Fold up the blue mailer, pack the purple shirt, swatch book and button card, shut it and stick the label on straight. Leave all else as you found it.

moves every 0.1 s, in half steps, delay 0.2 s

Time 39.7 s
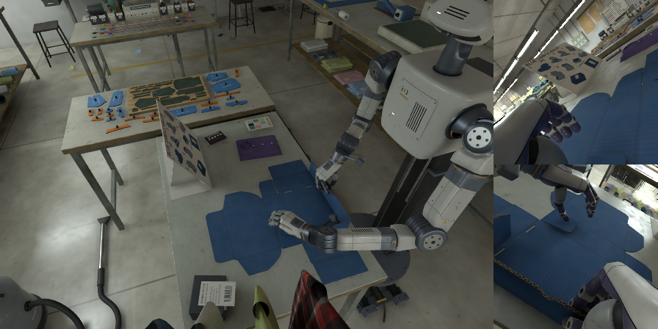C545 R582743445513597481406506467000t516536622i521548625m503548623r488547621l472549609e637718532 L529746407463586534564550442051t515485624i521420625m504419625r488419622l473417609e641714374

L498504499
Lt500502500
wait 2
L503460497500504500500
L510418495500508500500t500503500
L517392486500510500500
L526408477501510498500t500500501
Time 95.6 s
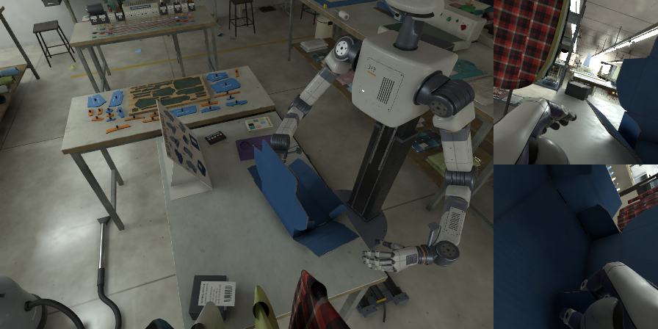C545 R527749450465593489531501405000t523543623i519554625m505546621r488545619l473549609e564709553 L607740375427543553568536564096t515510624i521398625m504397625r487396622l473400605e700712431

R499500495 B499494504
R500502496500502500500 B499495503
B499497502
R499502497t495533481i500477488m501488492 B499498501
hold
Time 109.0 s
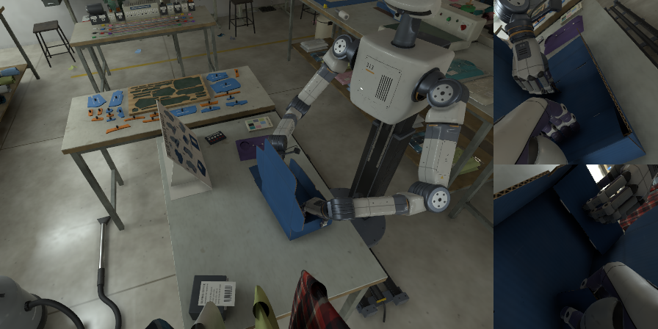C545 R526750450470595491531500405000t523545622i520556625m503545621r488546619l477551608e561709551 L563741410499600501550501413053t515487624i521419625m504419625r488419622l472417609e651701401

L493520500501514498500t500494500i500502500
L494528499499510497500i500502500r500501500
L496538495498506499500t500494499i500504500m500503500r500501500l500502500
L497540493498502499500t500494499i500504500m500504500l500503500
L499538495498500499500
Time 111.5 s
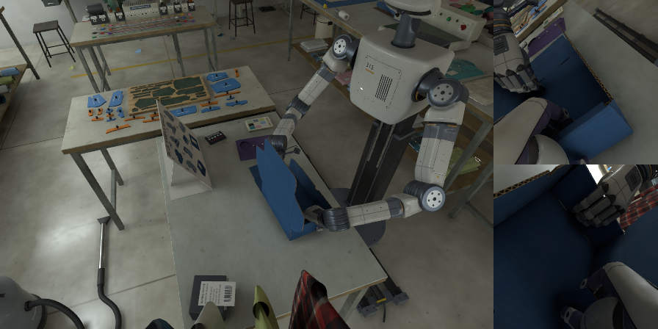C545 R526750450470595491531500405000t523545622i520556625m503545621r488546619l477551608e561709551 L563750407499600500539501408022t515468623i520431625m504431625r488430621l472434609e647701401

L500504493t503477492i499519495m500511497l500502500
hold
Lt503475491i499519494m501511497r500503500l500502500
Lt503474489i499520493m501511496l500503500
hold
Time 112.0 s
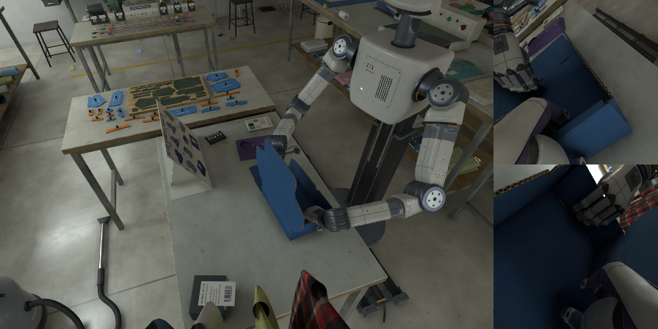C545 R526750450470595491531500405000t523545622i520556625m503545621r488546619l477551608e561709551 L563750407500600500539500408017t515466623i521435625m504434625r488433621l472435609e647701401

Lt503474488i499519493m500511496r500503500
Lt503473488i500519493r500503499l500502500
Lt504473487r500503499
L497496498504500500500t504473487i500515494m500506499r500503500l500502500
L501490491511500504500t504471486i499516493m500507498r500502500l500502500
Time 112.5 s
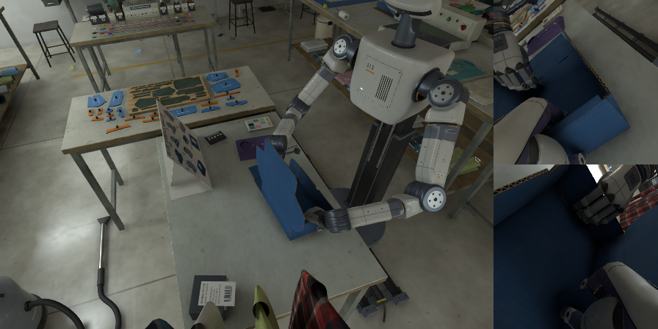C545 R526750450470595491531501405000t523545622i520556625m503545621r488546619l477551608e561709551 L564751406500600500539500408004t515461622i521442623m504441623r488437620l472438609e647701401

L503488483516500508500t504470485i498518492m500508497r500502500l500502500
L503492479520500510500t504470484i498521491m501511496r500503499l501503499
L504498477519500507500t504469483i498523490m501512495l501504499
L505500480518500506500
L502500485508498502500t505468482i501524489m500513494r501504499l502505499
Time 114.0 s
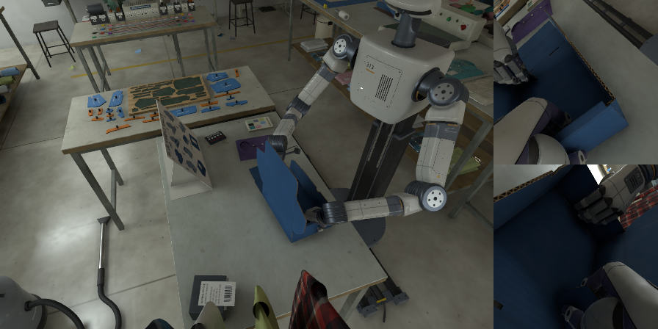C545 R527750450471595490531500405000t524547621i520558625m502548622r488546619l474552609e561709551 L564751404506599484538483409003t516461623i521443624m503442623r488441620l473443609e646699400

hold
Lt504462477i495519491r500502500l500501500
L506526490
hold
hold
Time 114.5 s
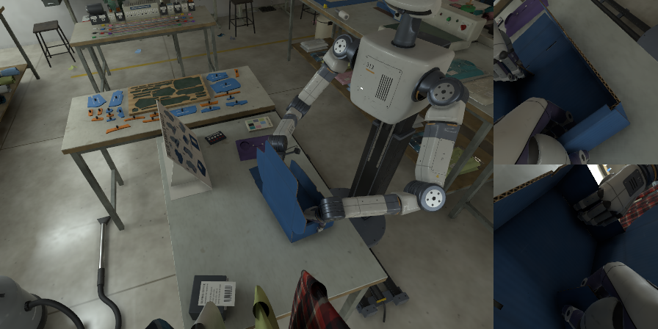C545 R527750450471595490531500405000t524547621i520558625m502548622r488546619l474552609e561709551 L564751404507598480539479410004t517461623i520443624m503442624r488442620l473444609e646699400

R495518501t498519490i500485494m502496498 L499520495507500500500
R495516501t500502500i500498500m500499500 L496516500515498502500
R496514500t500498500i500502500m499502500r500502500l500502500 L494512506520498505500
R497510501t500499500i500501500m499501500r500501500l500501500 L491510511519498507500
R498502499t499498499i500502499m500502499r500504500l500503500 L492510514513500505500
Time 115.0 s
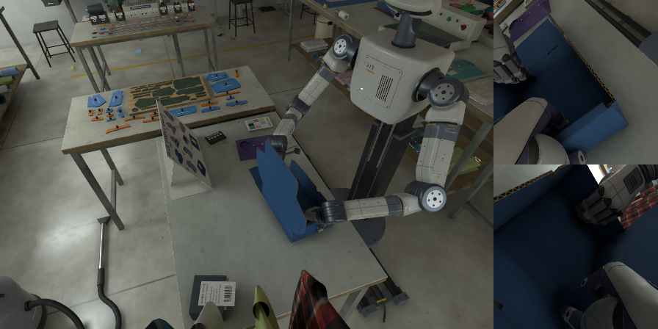C545 R527750450471595491531501405000t524546622i520559626m502549623r488546619l474552609e561709551 L564751404506599486539485409003t515461623i517443624m503442624r488442620l473444609e646699400

R501490498t499500500i500501500m500501500r500502500l500501500 L495510509
R505470499t496489501i500509500m499511500r499511501l500509500 Lt506464478i503522490r500503499l500502500
R508450502t493486502i501507500m500511502r499514502l499510500 L502510501501498498500
R512430507t493483502i501507500m501513502l498513500
R515416509t495491502i501501500r500510501l499509500
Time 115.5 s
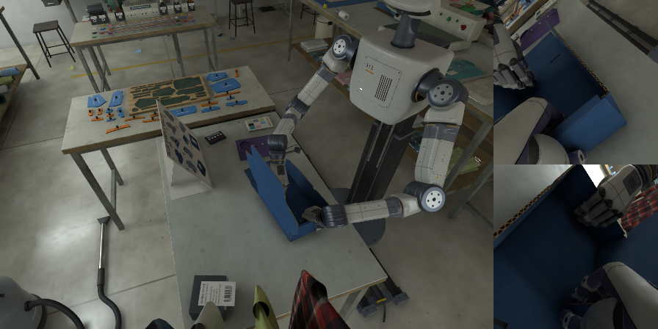C545 R528748450471595492531501405007t522539622i520565626m501556623r488553619l474558609e561709551 L563751406502600493539493408003t516460622i519442624m503442624r488442620l472444609e647700400

R522416506498504499500t498494501i500502500m502507501r500509501l500508500
R528430500498512496500t499498500i500501500 L503510502
R537454492495524492500
R547474484493532491500
R553488478492538490500e557534478 Lt504464479m502511495r500503499l501501500
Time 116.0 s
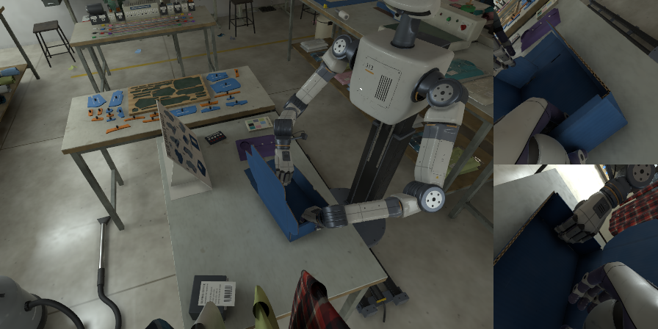C545 R533729451472596492526499403029t516525624i521569626m504569625r487569621l473572609e559707552 L563751406502600494539493408003t516460622i520442624m503442624r488442620l473444609e646700400

R556490477491540492500i500499500m500499500l500499500
R553490478491540492500e559530475
R553488478491540492500t500501500r500499500e535516484
R553490478489540491500e517508487
R550490479491538492500e500500488
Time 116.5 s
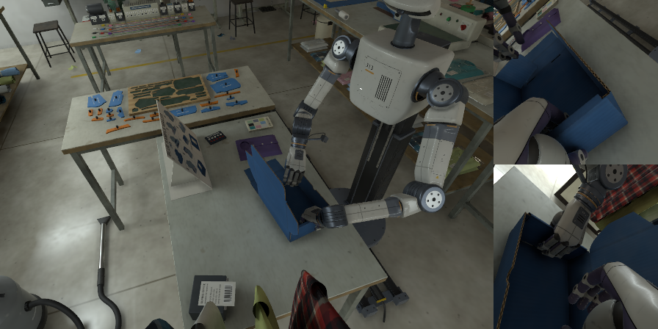C545 R545726447477597493494491401029t515525624i521568626m504568625r487569621l473571609e571714547 L563751406502600494539493408003t516460622i520442624m505442624r488442620l473444610e646700400

R534494486494526494500t499500500e468486499
Re431466510
Re413452518
Re414446516
Re417440511
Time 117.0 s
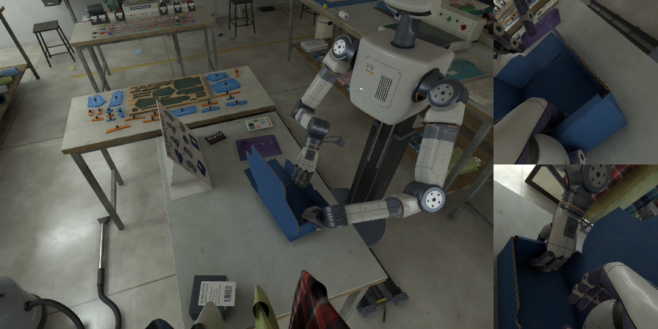C545 R554724443479598492472487405028t515526624i521568626m504568625r487568621l473571609e567712546 L563751406502600494539493408003t517460622i520442624m505442624r488442620l474444610e646700401

Re421436507
Re426432503
Re431430498
Re436428494 Lt504465480i500524489r501504499l501501499
Re441426490
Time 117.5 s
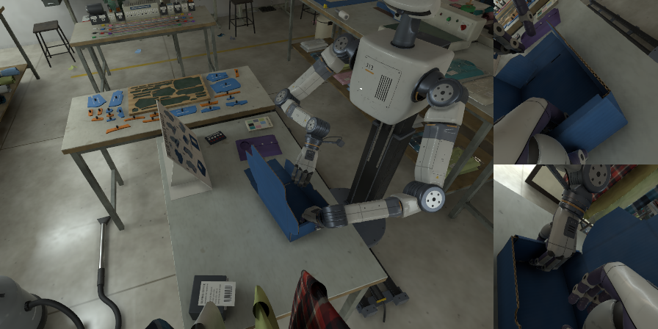C545 R554724443479598492472487405028t515526624i521568626m504568625r487568621l473571609e547697548 L563751406502600494539493408003t517460622i520442624m505442624r488442620l474444610e646700401

Re445422486
Re450420482
R505500496499502497500t500501500i500499500e462430477
R522498487496516495500t500500501e489472463
R539496474492530493500e515518448
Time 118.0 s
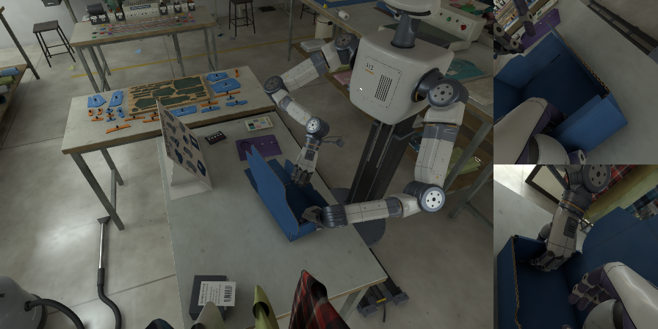C545 R554724443480598492472487405028t515526624i521568626m504568625r487568621l473571609e533679545 L563751406502600494539493408003t516460622i519442624m505442624r488443621l474444609e646700401

R550500463492538490500t500499500e537548434
R551504454489540491500i500501500e547550425
R552510445489542491500e555548419
R550514439489540491500
R550516436492540490500
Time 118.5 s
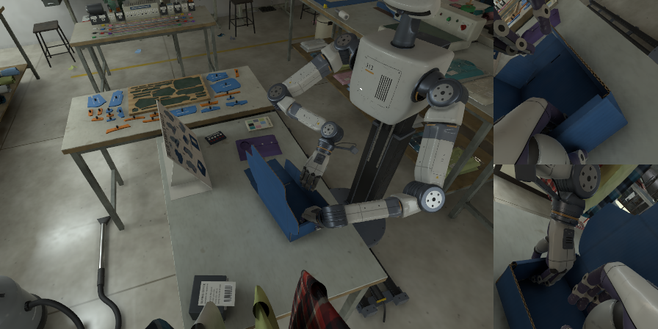C545 R563724437484598491450484415028t515525624i521567625m504568625r487568621l473571609e537681533 L563751406503600494539493408003t516460622i519442625m505442624r488443621l474444609e646700401

R549518434491540492500
R549518434491540492500e572522415
R546516439491536492500e565510422
R528510461494524494500e541502450
hold
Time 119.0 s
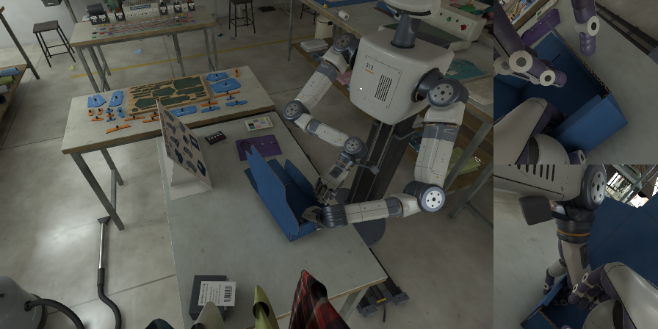C545 R576728420488598487421483441028t515525624i521568626m504568625r487568621l473571609e553691513 L563751406502600494539493408003t516460622i519442625m505442624r488443621l474444609e646700401

hold
hold
hold
Lt504467482i501521490m500510495
Lt502474488i501517493m500508497r500502499l499500500
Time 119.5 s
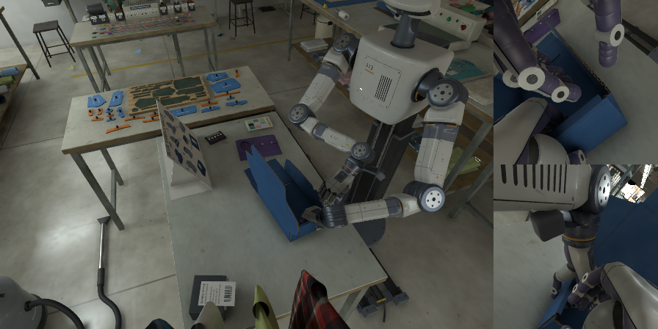C545 R579729417489598486417483447028t515525624i521568626m504568625r487568621l473571609e559691506 L563751406503600494539493408003t516460622i519442625m505442624r488443621l474444609e646700401

Lt501481492i500514494m500506497r500501500
Lt500485494i499513495m500505498
Lt500487495i500510496m500504498
Lt500489497i501509497m500503499r500501500
Lt500491497i500508497
R501502498 L503510499t500492498i500507498m500502499
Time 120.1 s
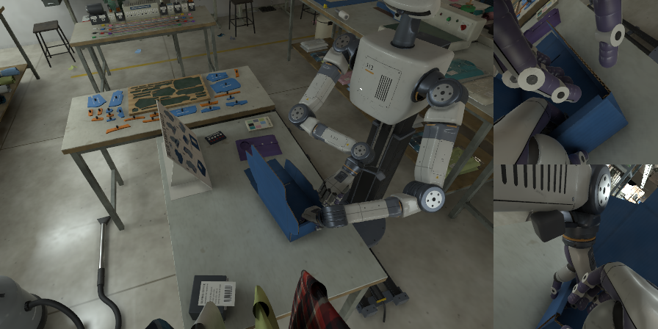C545 R579729417489598486417483447028t515525624i521568626m504568625r487568621l473571609e559691507 L563751406502600494539493408004t516461623i520442625m504442624r488442621l473444609e646700401

R501514498
R501528498 Lt500493498i500506498
R499534497 L503510499500500500500
R499532497 Lm500501500
R501526498
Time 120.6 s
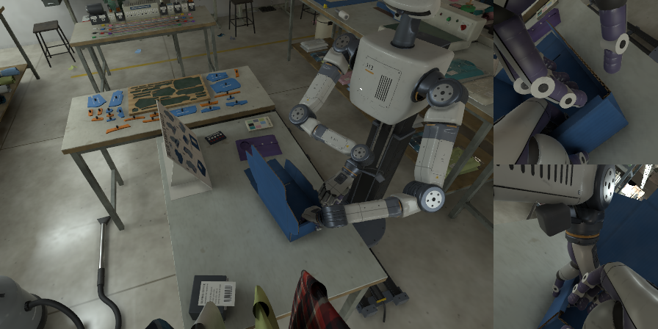C545 R579732417488598486417483447028t515525624i521568626m504568625r487568621l473571609e559692507 L563751406502600494539493408005t516462624i520442625m504442624r488443621l473444609e646700401

R502532501 Li500505499
R500534500 Li500505498
R499536502i501500501
R499536502i501499501 L501508498
R499534502
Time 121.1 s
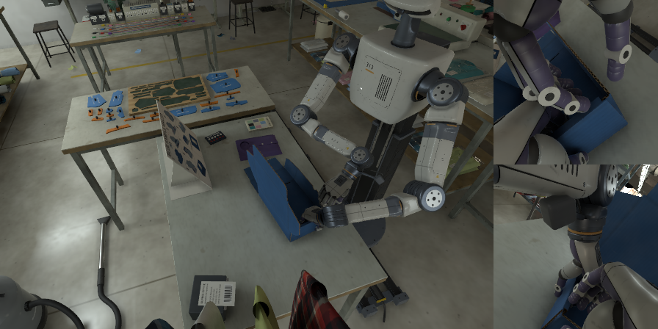C545 R579734416487598484417480447028t515525624i520569625m504568625r487568621l473571609e560693507 L563751406502600493539493408006t516462624i520442625m504442625r488443621l473444609e647700401

hold
hold
R499518502i501499502 L500504500t502489496i500507498m501503499
R498502503e493492496 L500502500t504475489i500514494m501507497r500502499
R497488501 L500500500t506462479i500522490m501511495r500504498l500501500
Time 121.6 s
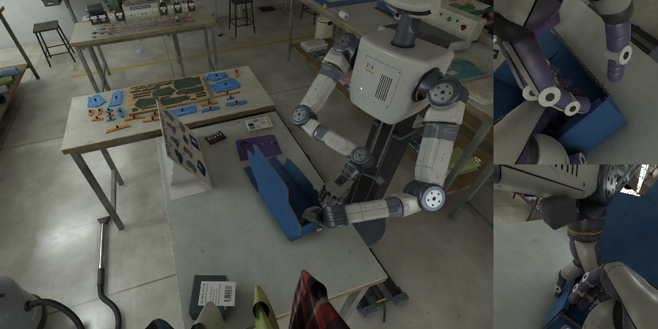C545 R579734416486598483417479448028t515525624i521568625m504568625r487568621l473571609e561694508 L563751406502600493539493408006t516462624i520442625m504442625r488443621l473444609e647700401

R496476502t500499500i501500500m500501500r500501500 L500498500t506463478i500522489
R486472512500496493500 L500498496t506463478i500523489m500511494
R473480526496492488500t500498500i499503499m500502500r500502500l500502500 L496498491500502500500i500524489m500512494l500502500
R459488534493490484500 L493500484t505464479
R458490535493490484500t500498500i499503499m500502500r500502500l499502500 L491500480500504500500i499525488
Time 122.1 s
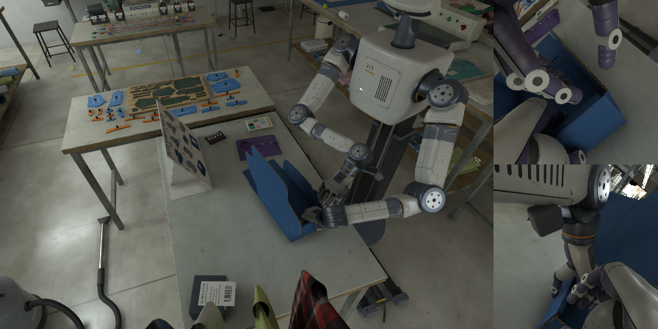C545 R578730418491598485417484446029t515524624i522568626m504569625r487569621l473571609e558692508 L563751405502600494539493408003t517460623i520442625m504442624r488443621l473444609e647700400

R459490534493492484500e455492564 L491500472500506500500
R462490533495492485500t500498500i500502500m500502500r500503500l500502500 L491500464500508500500
R460490532496490484500 L490500462498508499500
R459490534494490483500t501497500i500502500m500502500r500503500l500503500 L489500463498506499500i498526487
R459490534493490484500i500502500m500502500 L491500469498506499500
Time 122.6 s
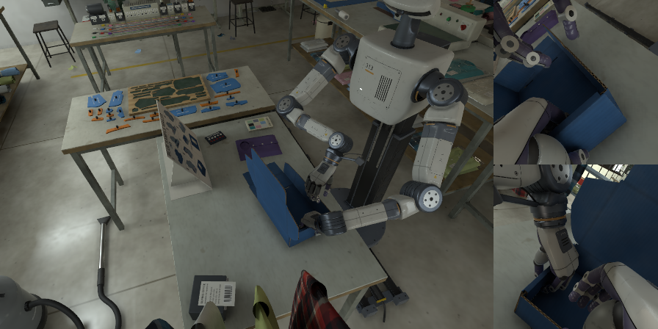C545 R568727426505598480420491440035t514522624i521572625m504572625r487573622l473574609e547691523 L561751399502600494534494406003t518460623i522442625m503443624r488444620l473446609e643698399

R461490535493490484500t500497500i500503500m500503500r500502500l500502500 L492500474500504500500
R461490535493490484500i500502500 L493500480499504502500t503463478l501500500
R463492531493492484500t500499500e475480562 L495500485l499500500
R474494520 L498500492
R489496507498498496500
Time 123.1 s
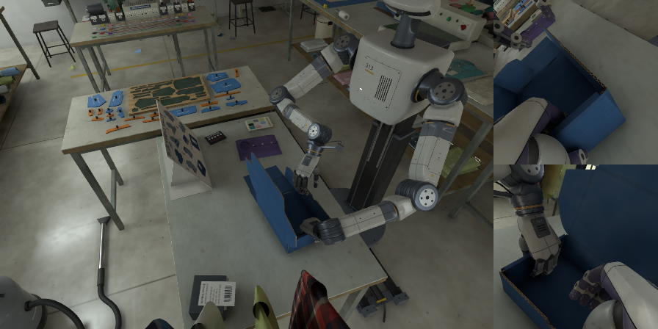C545 R559724434520595476425499434042t515519624i521575625m504575625r487575622l473577609e540689539 L559751392502600494530493405003t517460623i520442625m503443624r488444620l474446609e637694398

hold
L500500500500500500500
hold
hold
hold
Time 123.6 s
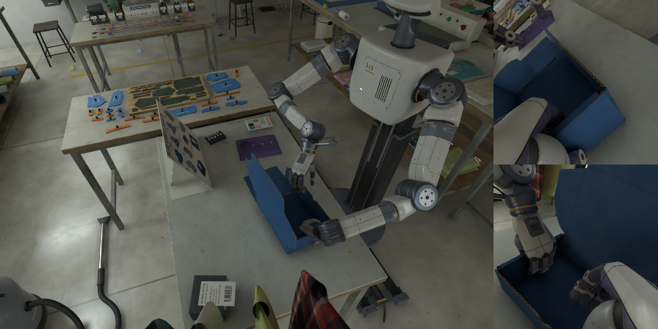C545 R557724436523594474426500433042t515519624i521575625m504575625r487576622l473577609e538686544 L559751392502600494530493405003t517460623i520442625m503443624r488444620l472446609e637694398

L500500500
R503502502
hold
hold
R499500502
hold
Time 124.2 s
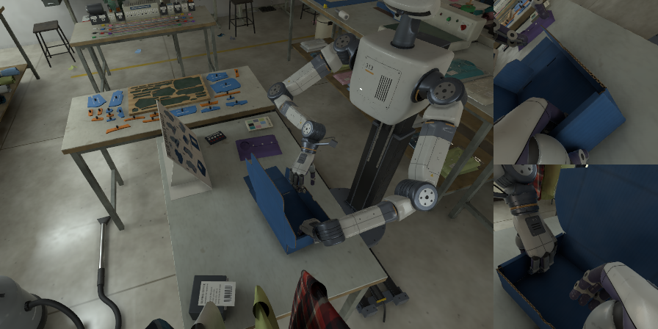C545 R557724436523594475426500433042t515519624i521575625m504575625r487576622l473577609e538687544 L559751392502600494530493405003t517460623i520442625m503443624r488444620l472446609e636694398

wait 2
R502500501 L502500501 B501501499
R501500503 B501502499
R500500504500498500500 L502502504 B500503498
R500500504 L503500507500498500500 B501504497
R500500507 L505500508 B502506496
R500500507500498500500 L502500508 B502507496
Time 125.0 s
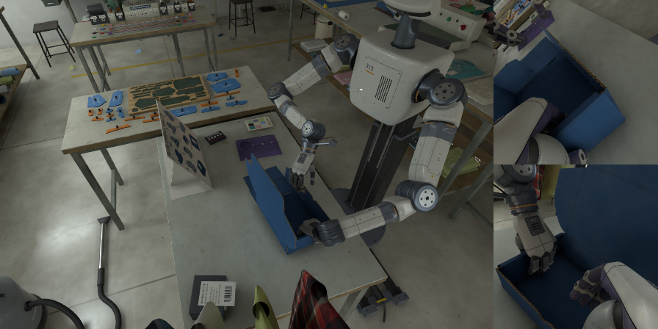C545 R557724436523594475426500433042t515519624i521575625m504575625r487576622l473577609e538687545 L559751392502600494529493405003t517460623i520442625m503443624r488444620l472446609e637694397

R500500507 L503502506500498500500t502464479r501502500 B502508495
R501500510500498500500 L504498509 B502509494
R502500513500498500500 L505498512500496500500 B502510493
R502500513500496500500 L506500513 B502510493
R499500513 L506502515500496500500 B503511493
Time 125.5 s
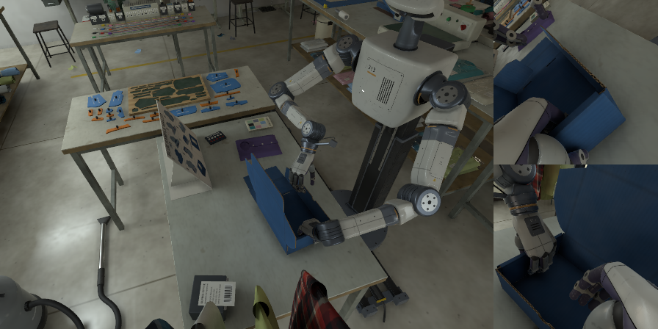C545 R557724436523594474426500433042t515519624i521575625m504575625r487576622l473577609e540686545 L559751392502600494529493405003t517460623i520442625m503443624r489444621l472446609e638695394

R498500515500496500500 L506500515498496499500 B503513492
R499500515500496500500 L503500515500496500500 B503514491
R500500516500496500500 L507500517500496500500 B503514491
R500500516500496500500 L507500517500496500500 B503514491
R500500518500496500500 L506500519500496500500 B503515490
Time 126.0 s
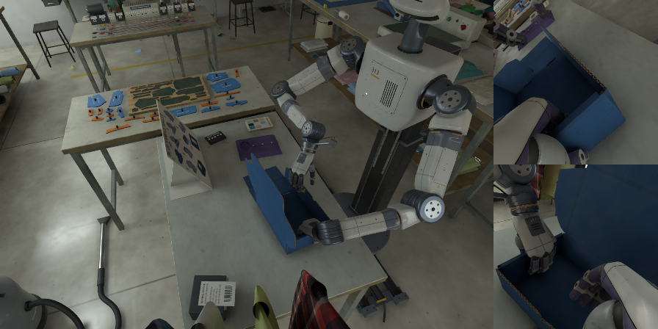C545 R557724436523594474426500433042t515519624i521575625m504575625r487576622l473577609e542686546 L558751392502600494529493405003t517460623i520442625m503443624r489444621l472446609e639697389

R499500520500496500500 L506500519500496500500 B503516489
R497500519501494498500 L504500518500496500500 B503517489
R497500519 L505500518500496500500 B503517490
R498500519500496500500 L506500521500494500500 B502517489
R499500517500496500500 L506500520 B502517489
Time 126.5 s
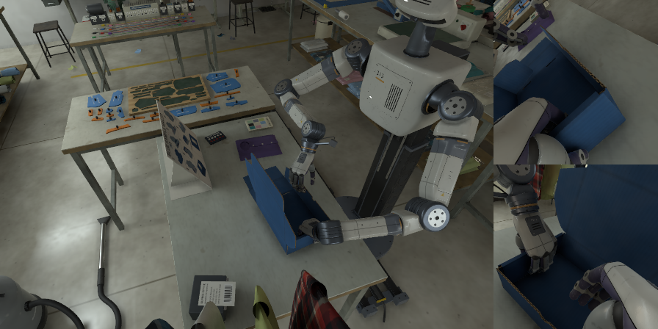C545 R557724436523594475426500433042t515519624i521575625m504575625r487576622l473577609e546684547 L558751392502600494529493405003t517460623i520442625m503443624r489444621l472446609e641699382

R499500522500494500500 L505498522500494500500 B503518489
R495500520500494500500 L503500521 B503518489
R494502517 L504502520500496500500 B502517489
R496500520500496500500 L505500519500496500500 B502517489
R498500521500496500500 L505498519498494499500 B502517489
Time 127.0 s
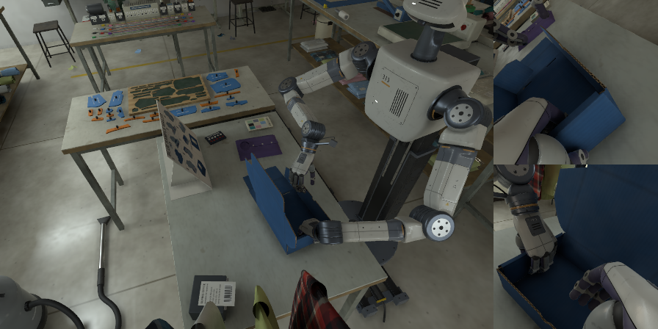C545 R557724436523594475426500433042t515519624i521575625m504575625r487576622l473577609e551683548 L559751392502600494530493405003t517460623i520442625m503443624r489444621l472446609e642701375

R496500520500494500500 L503500519500494500500 B502517489
R495500517500494500500 L503502519500496500500 B501517489
R495500517e497482518 L501502518500496500500 B501517490
R496498516500496500500e498484516 L502498518500496500500 B502516490
R495500518500496500500e500486517 L502500518500496500500 B501515490
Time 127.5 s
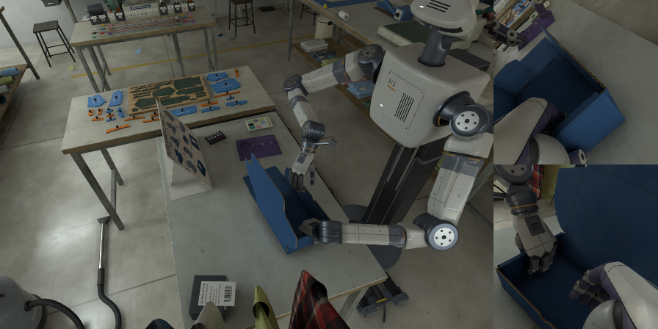C545 R557724437523594475426500433042t515519624i521575625m504575625r487576622l473577609e557680549 L559751392502600494529493405003t517460623i520442625m503443624r489444621l472446609e642702368

R494502517500496500500 L500500517500496500500 B501514490
R496500516500496500500 L503500516500496500500 B501514491
R495500513500496500500 L502500513500496500500 B500513492
R495500513 L502500511 B500513493
R496500511500496500500 L501498511498496499500 B501511493
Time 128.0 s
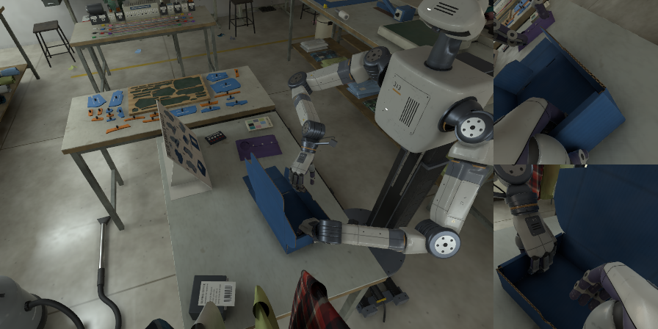C545 R557724437523594474426500433042t515519624i521575625m504575625r487576622l473577609e562677549 L558751392502600494529494405003t517460623i520442625m503443624r489444621l472446609e641704363

R494500511 L499500510 B501510493
R494500511 L498500512500498500500 B500509494
R496500511500498500500 L500500513500498500500 B500509495
R499498508 L501498509 B500508495
R498500506500498500500 L501500504500498500500 B500507496
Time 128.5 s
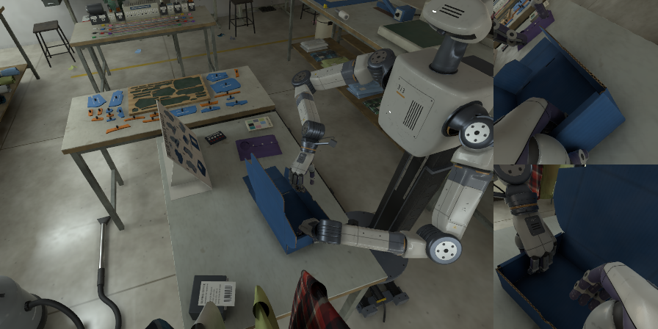C545 R557724437523594474426500433042t515519624i521575625m504575625r487576622l473577609e566675549 L558751392502600494529493405003t517460623i520442625m503443624r489444621l472446609e641704359

R496500505 L499500504t501464479m502512494r500503499 B500505497
R496500505500498500500 L499500504 B500504497
R499500504 L501500504
Lm501511495 B500501499
L501500502
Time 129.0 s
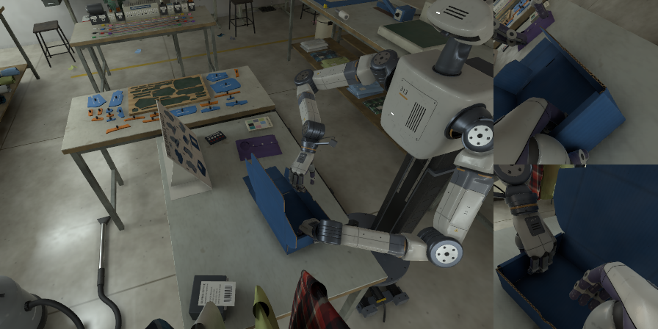C545 R557724437523594475426500433042t515519624i521575625m504575625r487576622l473577609e569674549 L558751392502600494529493405003t517460623i520442625m504443624r489445621l472446609e640705357

hold
Lm500510495
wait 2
Re506510500
Re521534500
Re535556496
Re544568493
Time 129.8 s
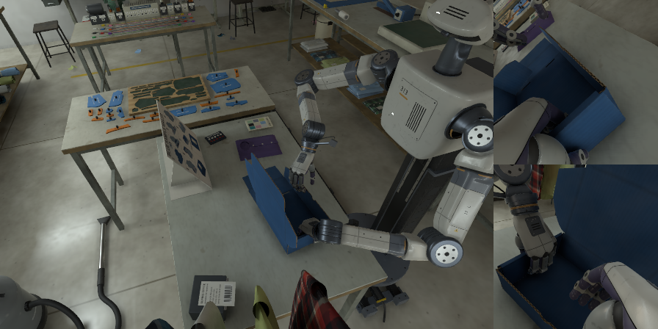C545 R557724437523594475426500433042t515519624i521575625m504575625r487576622l473577609e569675549 L559751392502600494529493405003t517460623i520442625m505443624r488445621l472446609e641705357

Re550570488
Re554572481
Re558572476
Re559572470
Re562570462
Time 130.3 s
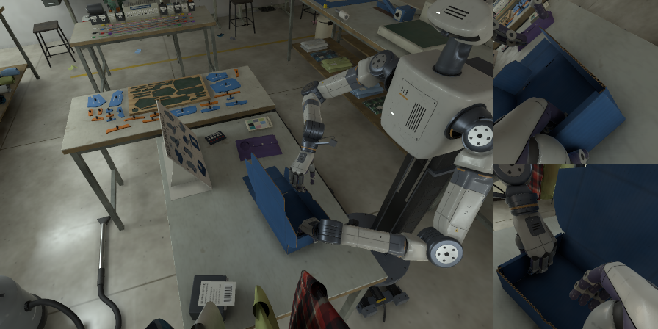C545 R557724437523594474426500433042t515519624i521575625m504575625r487576622l473577609e580690547 L559751392502600494529493405003t517460623i520442625m505443624r488445621l472446609e641705357

Re566568455
Re569566446
Re569562438
Re572558430
Re571550424
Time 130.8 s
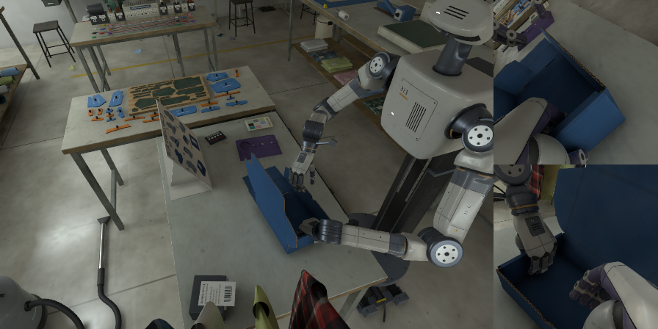C545 R557724437523594474426500433042t515519624i521575625m504575625r487576622l473577609e595707538 L559751392502600494529493405003t517460623i520442625m505443624r488445621l472446609e641705357

Re565540426
hold
hold
hold
hold
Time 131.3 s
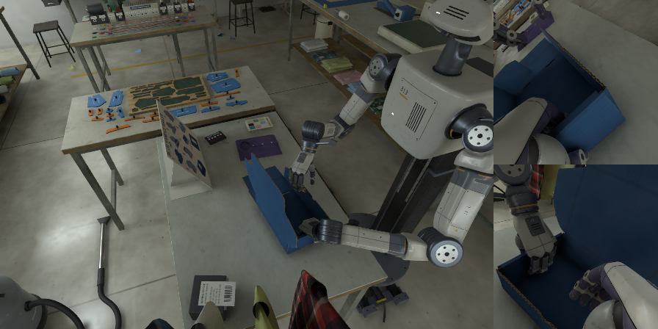C545 R557724437523594474426500433042t515519624i521575625m504575625r487576622l473577609e610718522 L559751392502600494529493405003t517460623i520442625m505443624r488445621l472446609e641705357

R486498538493488508500t500499500i500501500m500501500r500501500l500502500e505494537 L499504502498494499500
R473496575487474515500t500497500i500503500m500502500r500503500l500503500e508484578 L499508502496490499500
R465494600482466519500 L501512504496486499500
R462494603482466519500t500497500i500503500m500503500r500503500l500503500 L501516504496486499500
R461494599482468518500 L501518504496488499500
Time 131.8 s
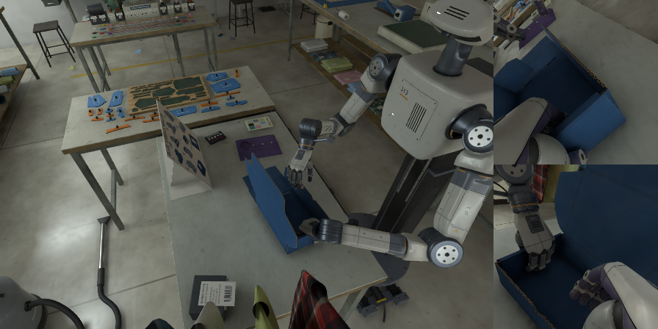C545 R555724443521594473431494427044t515518624i521576625m504576625r487577622l473579609e611716528 L558751392502600493532493406003t517461623i521442625m505443624r488444621l472446609e641705357

R462496597482468518500t500497500i500502500m500503500r500502500l500503500e506468571 L501520504497492497500
R466502590482468519500t500498500
R474512578482472524500 L499520502t505460476i499520490r500504498l501500500
R494532546486482531500 L499520502499498498500
R514554517487494536500
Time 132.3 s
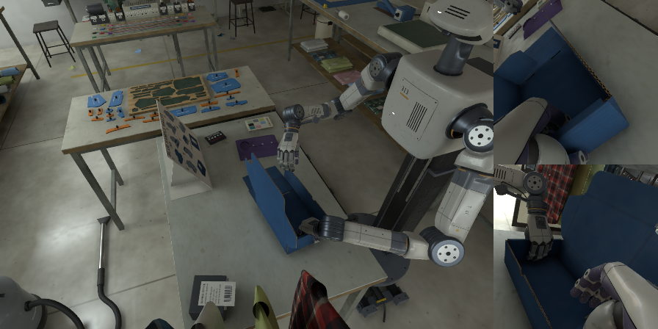C545 R547722464515592464454474415051t515514624i521579625m504580625r487580622l473582609e613709548 L558751393503600491539490409003t516462623i521445624m505444624r488444621l472445609e642706358

R526570496488500538500
R522570490488502538500
R493546483492502525500 L501520502
R458518474
R435500466
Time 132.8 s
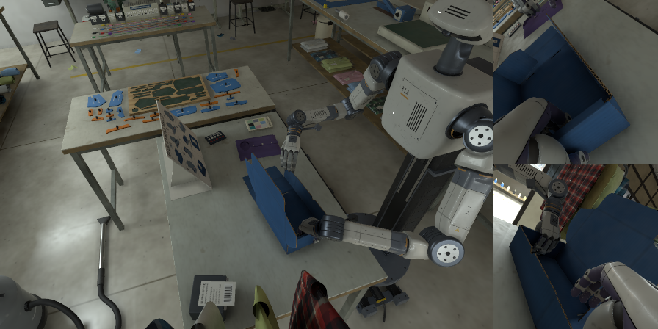C545 R548734471490588453474452416052t515513624i521580625m504581625r487580622l473583609e629711549 L558751393503599490540490409003t517462624i522445624m506444624r488444621l473445609e642706358

R436498457502500501500
R445496448
R456496438
R473496431t500502500e465512450
R487498427
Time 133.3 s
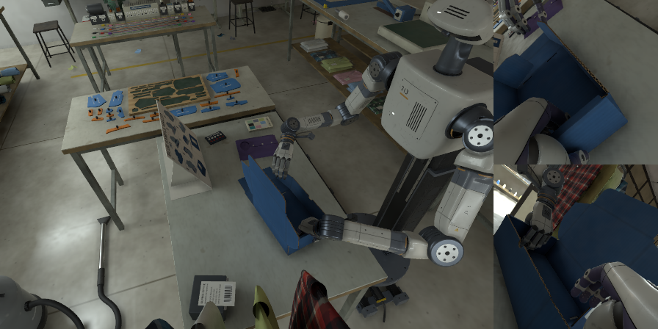C545 R536736463486587452476450417054t515512624i521580625m504581625r487580622l473583609e619714541 L558751393503599490540490409003t517462623i522444624m506444624r488445620l473445609e642706358

R504500426t501504500 L504520499501500498500
R518500428
R534502435t501504500
R547502443t502504500
R557504457
